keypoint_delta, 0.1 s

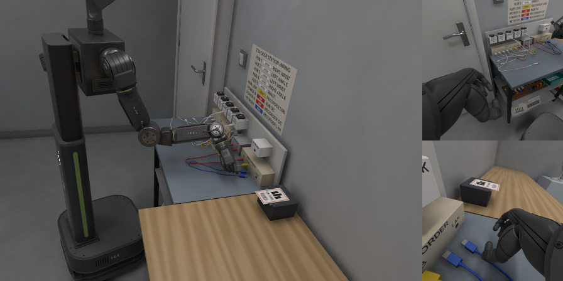R 194 794 1140, 48 87 5, 12 0 -99, 16, tips 14 19 90, 14 59 91, 6 36 62, -8 34 55, -18 33 50. L -445 662 1746, 16 85 -50, -95 0 -30, 11, tips 14 -23 90, 14 -56 91, 5 -36 62, -9 -34 56, -18 -33 50. Base. Camera 843, 5 49 87, 100 -10 0

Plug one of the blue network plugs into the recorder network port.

R509506506500500496499500505t500501500i500500500m500500499r500500499l500500500 L500500500504500502496500499t500500500i500500500m500500500r500500500l501500500 B500500500
